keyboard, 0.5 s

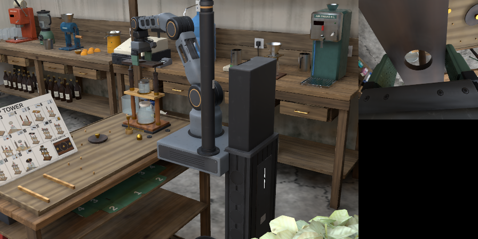R -206 468 2154, -1 100 -1, -61 -1 -80, 83. Base. Camera 833, -1 34 94, 100 4 0

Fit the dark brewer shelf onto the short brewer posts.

> f10 x10
